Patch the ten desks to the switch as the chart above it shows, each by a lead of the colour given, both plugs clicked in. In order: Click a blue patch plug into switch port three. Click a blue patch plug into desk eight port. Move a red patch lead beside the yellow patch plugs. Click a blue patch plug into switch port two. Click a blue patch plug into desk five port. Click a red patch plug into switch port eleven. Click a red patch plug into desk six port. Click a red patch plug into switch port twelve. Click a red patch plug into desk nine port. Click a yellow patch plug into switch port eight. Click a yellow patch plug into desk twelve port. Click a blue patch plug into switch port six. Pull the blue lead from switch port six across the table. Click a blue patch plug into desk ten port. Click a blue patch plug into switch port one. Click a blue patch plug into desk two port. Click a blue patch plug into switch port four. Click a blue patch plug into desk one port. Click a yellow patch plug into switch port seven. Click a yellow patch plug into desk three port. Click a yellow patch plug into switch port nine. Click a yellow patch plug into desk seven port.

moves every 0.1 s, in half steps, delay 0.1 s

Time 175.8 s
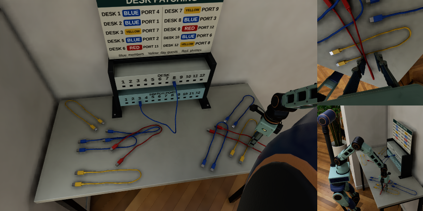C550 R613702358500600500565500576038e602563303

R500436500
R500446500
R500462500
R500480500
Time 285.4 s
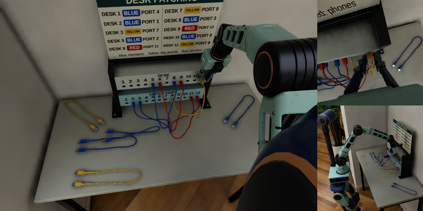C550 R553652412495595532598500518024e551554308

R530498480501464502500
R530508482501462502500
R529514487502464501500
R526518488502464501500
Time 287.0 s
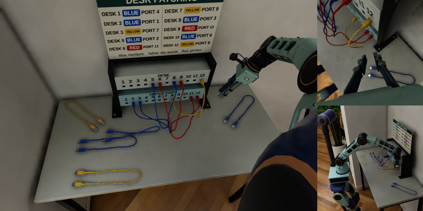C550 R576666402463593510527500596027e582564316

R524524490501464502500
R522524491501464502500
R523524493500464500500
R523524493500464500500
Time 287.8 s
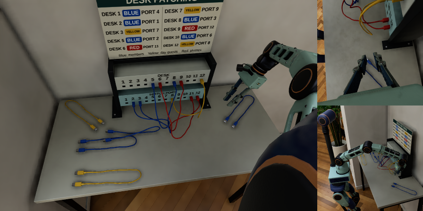C550 R586677399461591488471500596027e592582326

R520526492500464500500
R519526492498464501500
R517528495498464501500
R515530495498466501500
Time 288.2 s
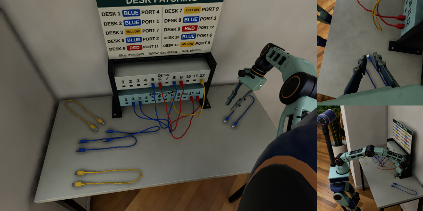C550 R591684397466591476443500582027e593595332

R513530496499466502500
R511530496501470502500
R510532497500480500500
R506532498499490498500
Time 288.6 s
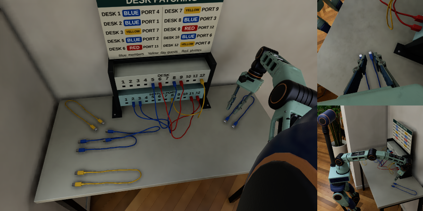C550 R594689396470590469427499569027e593603335

R502522499500496500500
R502506499500498500500
hold
hold
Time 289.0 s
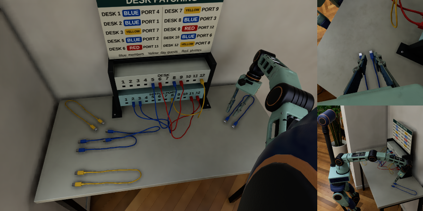C550 R594693396471590467425500566027e592607337

R499522502500504500500
R499544504500508500500
R499552504500508500500
R501542504500508500500
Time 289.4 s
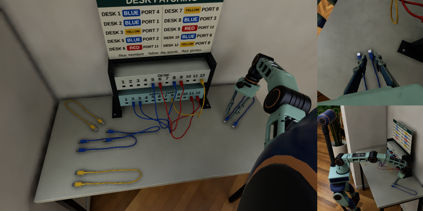C550 R594700397470590468428500569027e593612337

R501532502
R500522500
R500510500
R500504500502500499490
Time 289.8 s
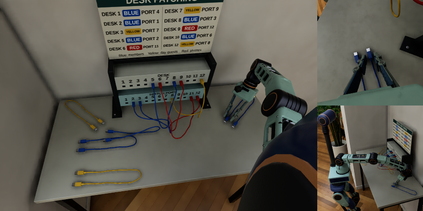C550 R594705397469590469429500571027e593615338

R500504500500500500490
R500504500500500500490
R497504503500500500481
hold
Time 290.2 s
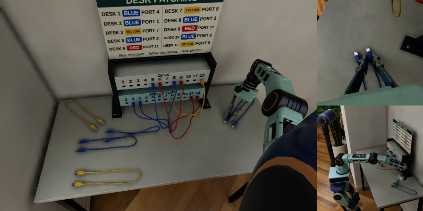C550 R594705397470590469429500571015e593615338

hold
hold
hold
hold
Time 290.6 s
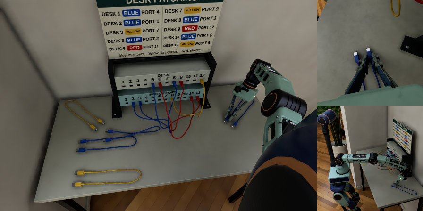C550 R594705397470590469429500571013e593615338

hold
R498476499500502500500
R493448496500508500500
R484426490502520499500
R476424482500530500500
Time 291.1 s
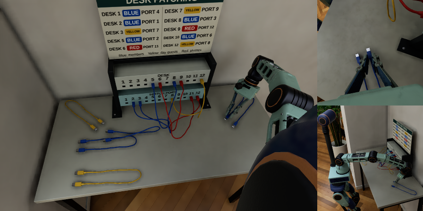C550 R592696396468590472435500576013e594603335

R466428477499536502500e496396461
R460436472499536502500
R455442470500536500500
R453446469498536501500
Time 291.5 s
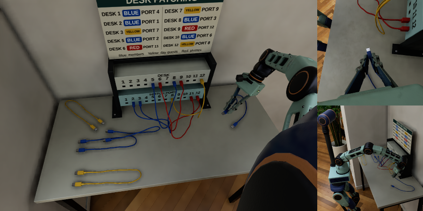C550 R584681390461590483458500591013e592580325

R451448469498538501500
R451448469498536501500
R448446468501536502500
R448448468501536502500
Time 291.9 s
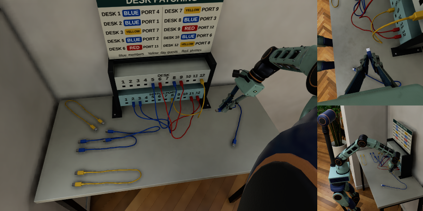C550 R574671384458590492483500598013e588566316

R450450467498536501500
R449448470498536501500
R447448470499536502500
R447448470499536502500
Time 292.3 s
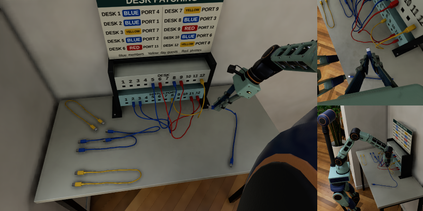C550 R561658376457590507515500599013e578549298

R445448471498536501500
R444450473498536501500
R442452476500536500500
R441450478501536502500
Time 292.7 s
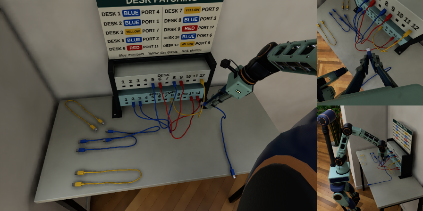C550 R549647370461590518542500591013e568540281

R436452484499536502500
R434456491498536501500
R434462502498536501500
R433466512501536502500
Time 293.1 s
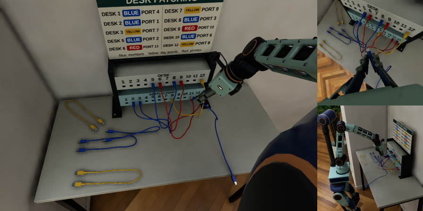C550 R535637368467590528566501575013e561537269

R435480528501536502500
R442494543500536500500
R451508557501538502500
R457516564501538502500
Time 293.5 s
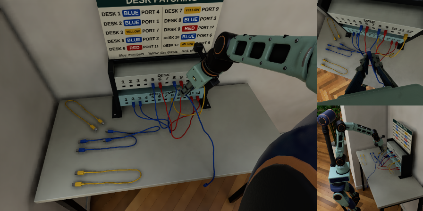C550 R522636377476590536584501554013e558538273

R461524564501538502500
R465530563502538501500
R469544556502536501500
R474562546502536501500
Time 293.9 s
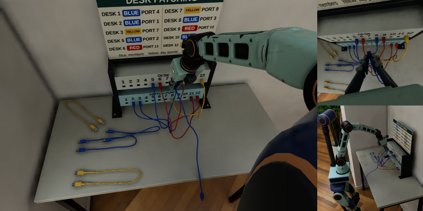C550 R514643390487590541596501529013e553542287

R485582527502528499500
R492598515500518500500
R496606507
R495608506
